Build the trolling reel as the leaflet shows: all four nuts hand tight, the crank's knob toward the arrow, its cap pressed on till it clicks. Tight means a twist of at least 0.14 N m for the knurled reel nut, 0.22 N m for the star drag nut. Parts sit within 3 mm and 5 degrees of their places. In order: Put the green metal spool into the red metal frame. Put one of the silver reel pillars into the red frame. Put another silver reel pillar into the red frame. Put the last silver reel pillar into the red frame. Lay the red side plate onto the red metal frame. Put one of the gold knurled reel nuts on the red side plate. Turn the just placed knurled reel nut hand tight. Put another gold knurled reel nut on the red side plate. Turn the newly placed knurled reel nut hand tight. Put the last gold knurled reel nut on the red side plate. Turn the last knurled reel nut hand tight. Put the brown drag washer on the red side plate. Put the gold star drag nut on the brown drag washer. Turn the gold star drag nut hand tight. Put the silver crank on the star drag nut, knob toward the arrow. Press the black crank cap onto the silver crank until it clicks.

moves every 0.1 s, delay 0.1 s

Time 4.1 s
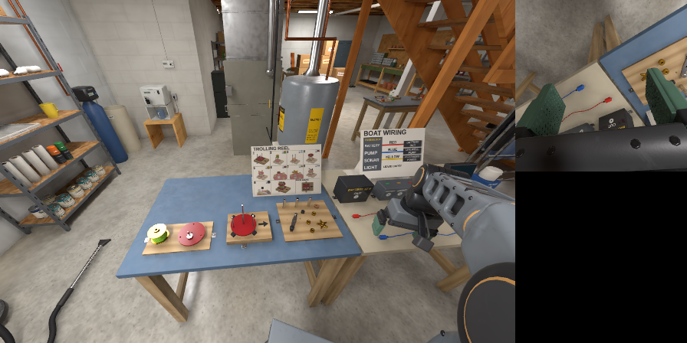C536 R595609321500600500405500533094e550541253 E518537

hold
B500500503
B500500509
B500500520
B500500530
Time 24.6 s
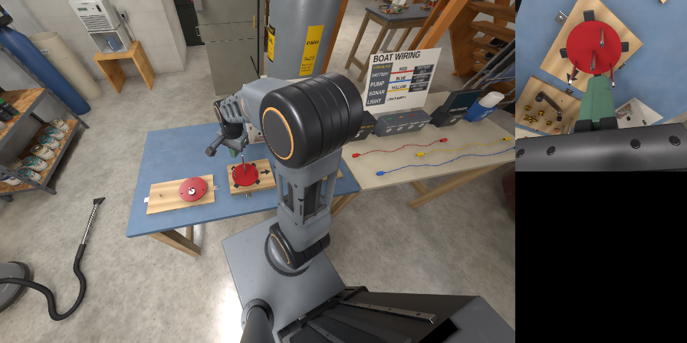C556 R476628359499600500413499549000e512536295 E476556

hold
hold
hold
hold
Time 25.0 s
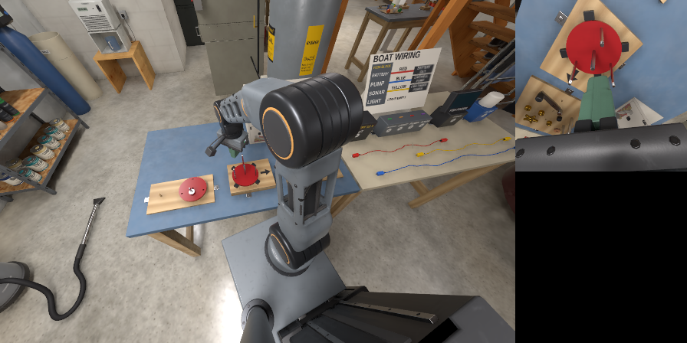C556 R476628359499600500413499549000e512536295 E476556

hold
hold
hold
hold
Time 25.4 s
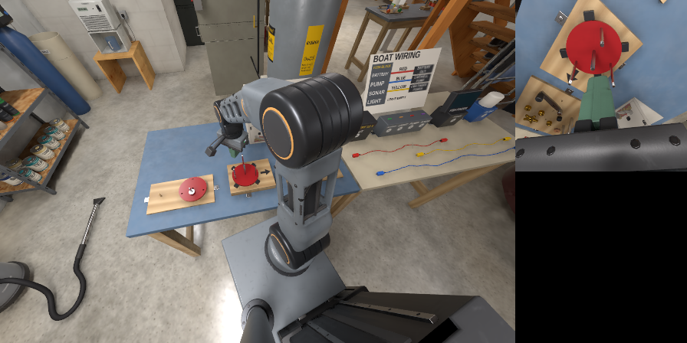C556 R476628359499600500413499549000e512536295 E476556

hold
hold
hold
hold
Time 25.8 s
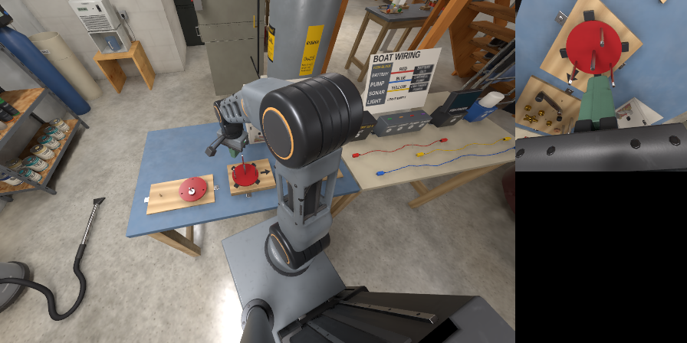C556 R476628359499600500413499549000e512536295 E476556

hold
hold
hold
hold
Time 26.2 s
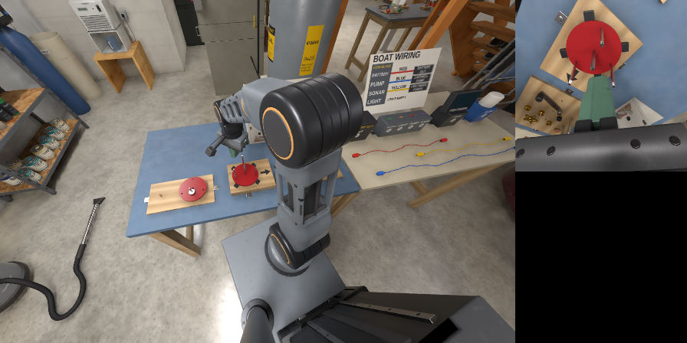C556 R476628359499600500413499549000e512536295 E476556

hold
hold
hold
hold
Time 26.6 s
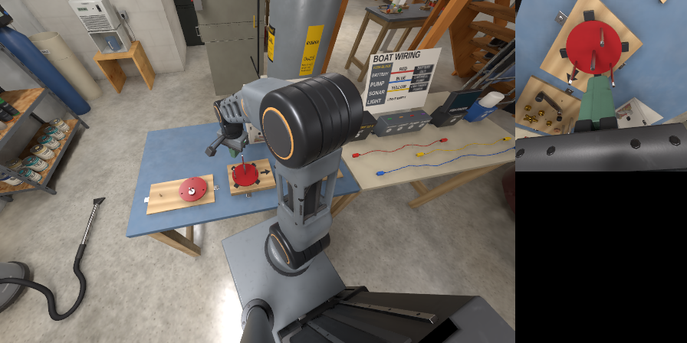C556 R476628359499600500413499549000e512536295 E476556

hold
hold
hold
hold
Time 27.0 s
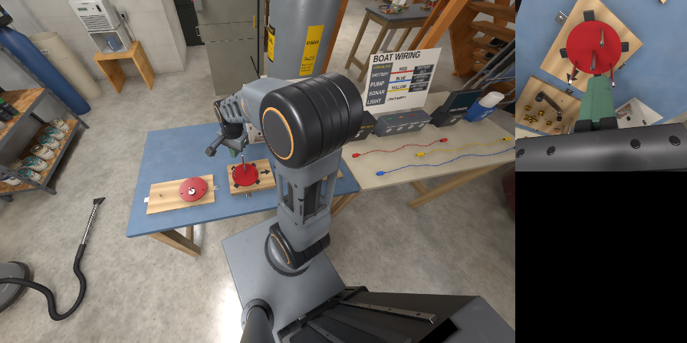C556 R476628359499600500413499549000e512536295 E476556

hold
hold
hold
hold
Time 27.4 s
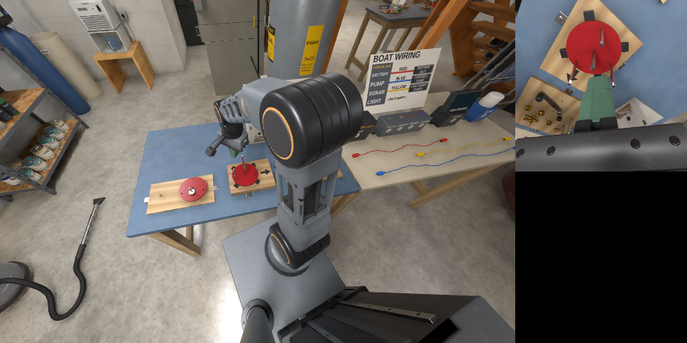C556 R476628359499600500413499549000e512536295 E476556

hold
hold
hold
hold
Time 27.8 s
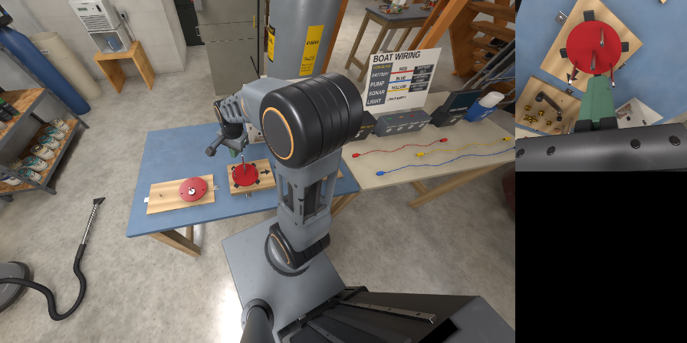C556 R476628359499600500413499549000e512536295 E476556

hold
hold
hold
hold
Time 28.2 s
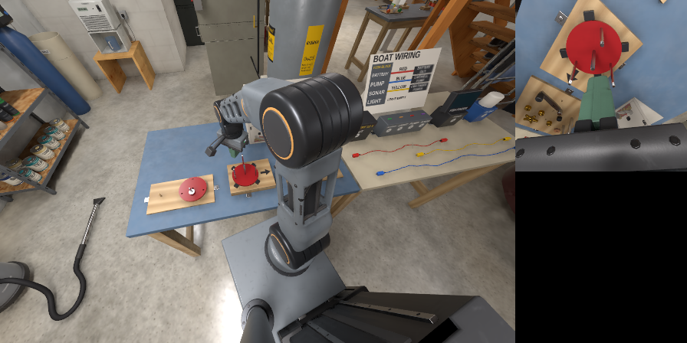C556 R476628359499600500413499549000e512536295 E476556

hold
hold
hold
hold
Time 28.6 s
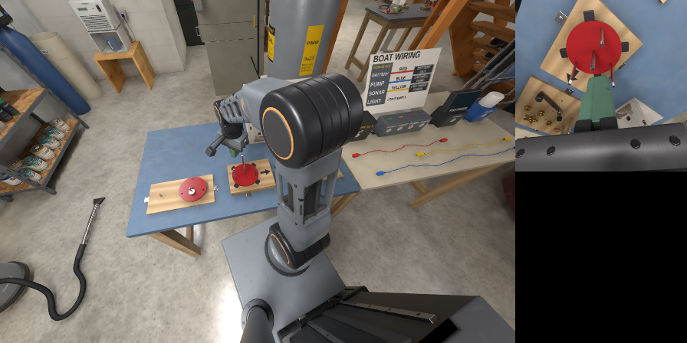C556 R476628359499600500413499549000e512536295 E476556

hold
hold
E502500
E513500
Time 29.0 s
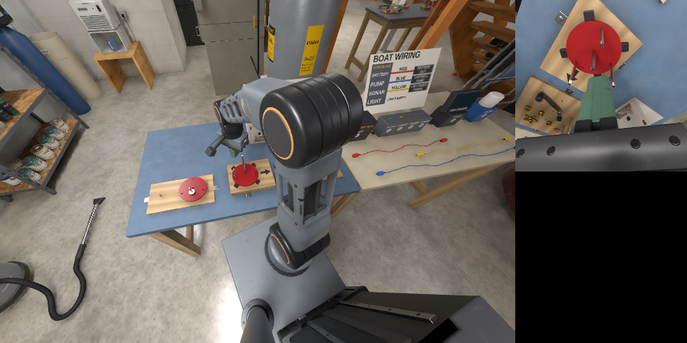C556 R476628359499600500413499549000e512536295 E476556

E536500
E565500
E595500
E621500
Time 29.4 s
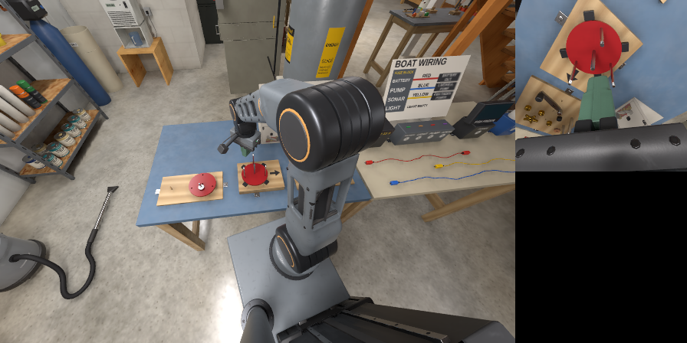C556 R498628360499600500423499564000e522536291 E486556

E642500
E656500
E662500
E659501
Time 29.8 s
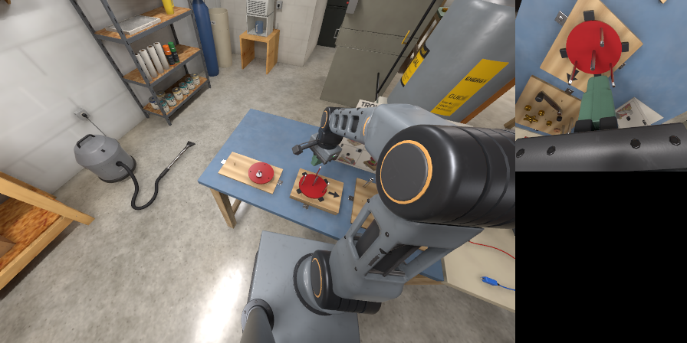C556 R571628335499600501474499597000e551536264 E521556

E649501
E632500
E607500
E577500
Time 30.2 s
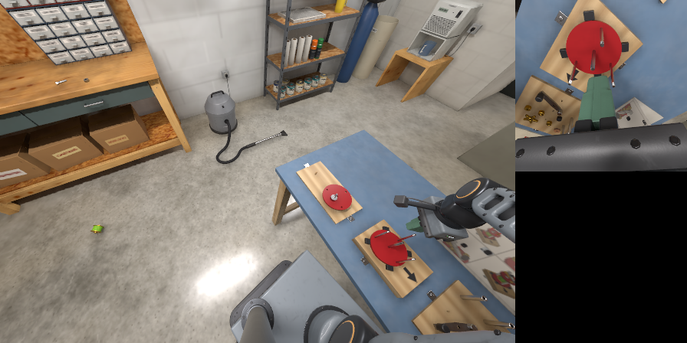C556 R616628269500600501537499593000e558536225 E558556

E545500
hold
hold
hold
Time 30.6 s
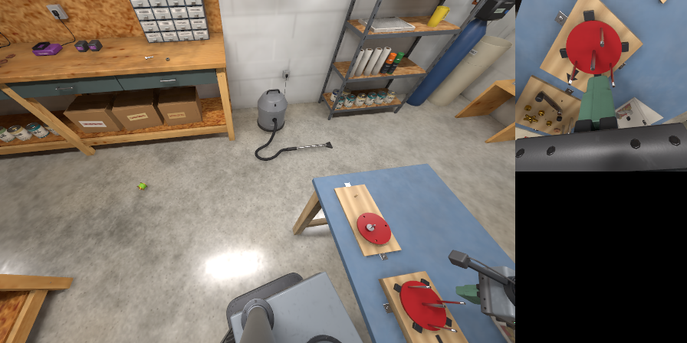C556 R621628244500600501555499583000e555536212 E570556

hold
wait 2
E499500
E487500
E463501
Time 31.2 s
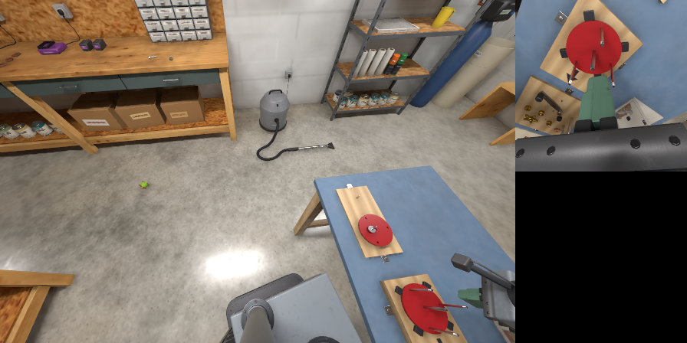C556 R621628245500600501555499584000e555536213 E569556

E433502
E403502
E377503
E357503
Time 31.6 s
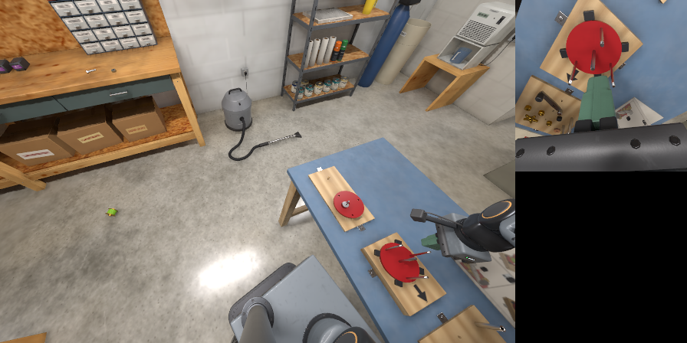C556 R609628289500600501521499598000e559536236 E548556

E344503
E339503
E343503
E355503
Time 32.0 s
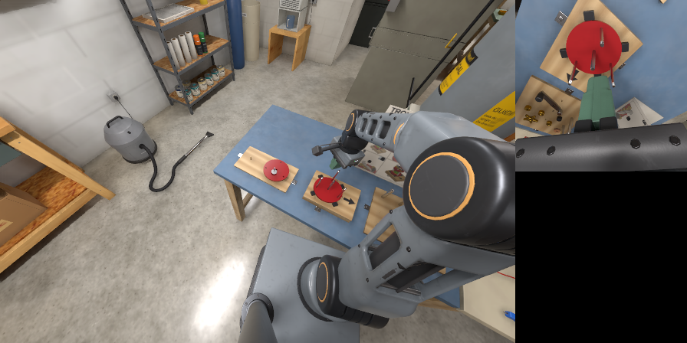C557 R547627349499600501454499589000e543536276 E509557

E375503
E400503
E431502
hold
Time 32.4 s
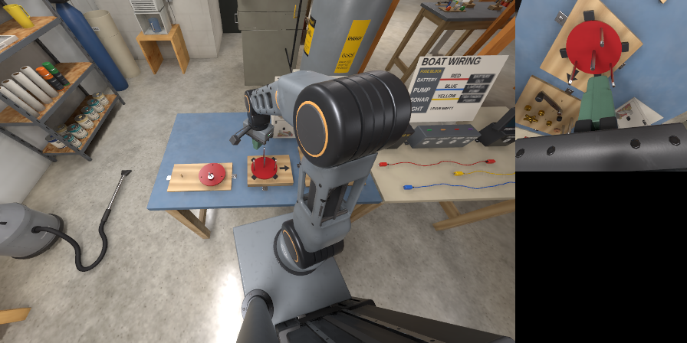C558 R488627360499600500418499558000e518535293 E481558

hold
hold
hold
hold
hold
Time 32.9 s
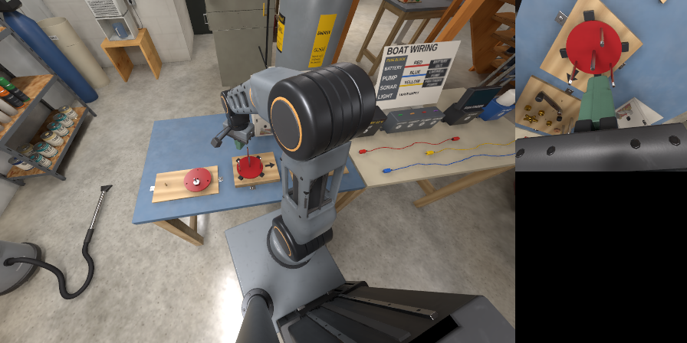C558 R481627360499600500415499553000e514535295 E478558

hold
B498500503
B489500515
B476499533
B464498550
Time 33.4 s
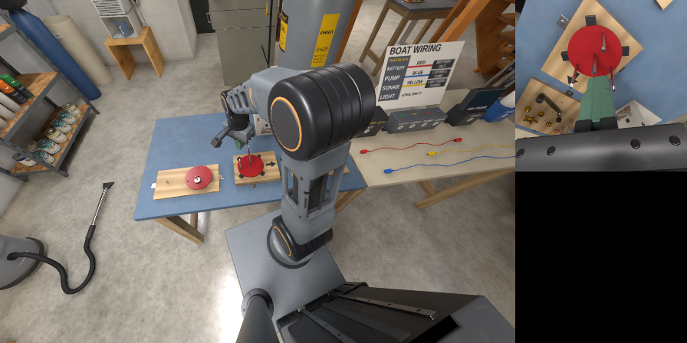C558 R481627360499600500415499553000e514535294 E478558

R500499498 B458498558
B457498558
R500500500 B460498553
B469499542
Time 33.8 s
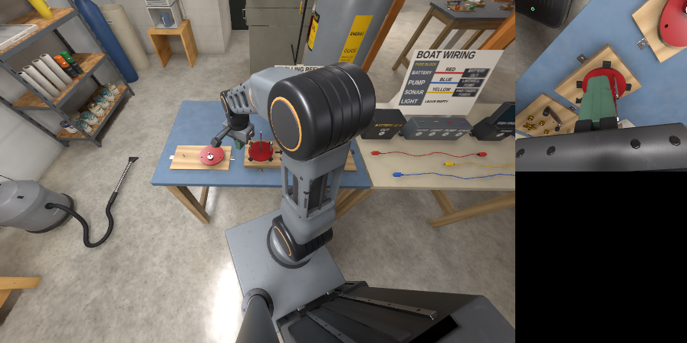C558 R481627360499600500415499553000e514535295 E478558

B482499524
R500501503 B494500509
R500501503 B499500505
R501500501 B500500513
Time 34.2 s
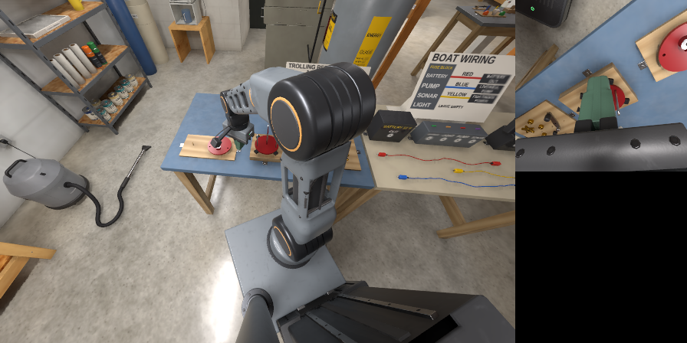C558 R481627360499600500415499553000e514535294 E478558

B500500524
R499500499 B501500533
B501500540
B500500547
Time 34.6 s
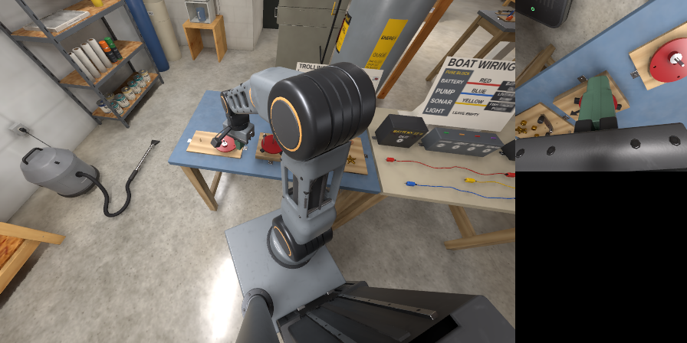C558 R481627360499600500415499553000e514535294 E478558

B500500553
B500500558
B500500564
B500500569
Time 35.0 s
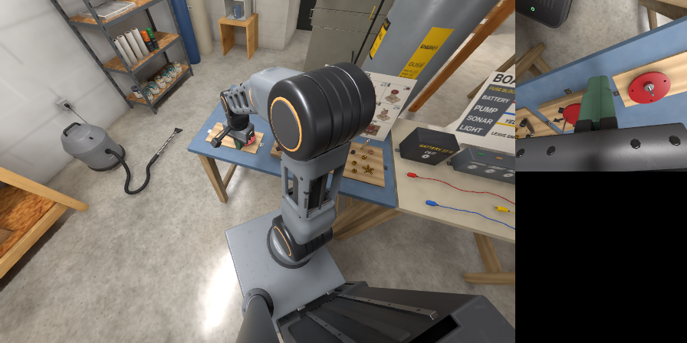C558 R481627360499600500415499553000e514535294 E478558

B500500574
R499500500 B500500577
B500500580
B500500581
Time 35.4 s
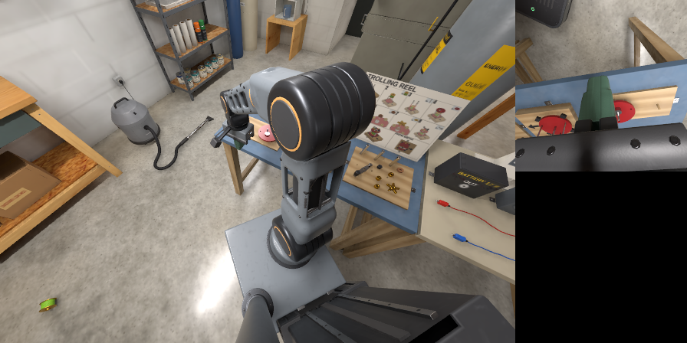C558 R480627360499600500415499553000e514535295 E478558

B500500582
B500500582
B500500581
B500500580
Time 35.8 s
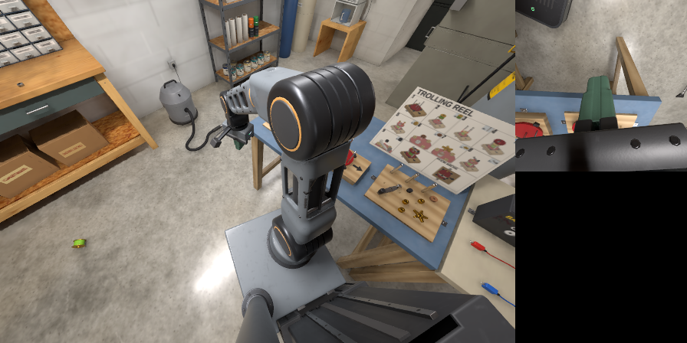C558 R480627360499600500415499553000e514535295 E478558

B500500578
B500500575
B500500571
B500500565
